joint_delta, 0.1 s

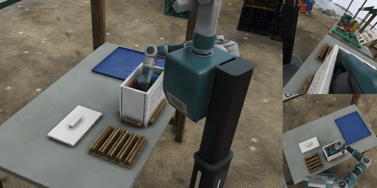R joints 63 45 -83 95 116 -74 -74, 400 -73 150, -22 3 -98, -46 88 12, 10, tips 15 29 124, 15 64 125, 6 44 69, -10 41 61, -21 40 55. Torso joints 734. Base. Camera -558 764 1063, 63 -52 -58, -61 -79 4

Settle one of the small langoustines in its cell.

R491491510473523491474490t500504499i500497499m500500500r500500500l500500500 B500500500
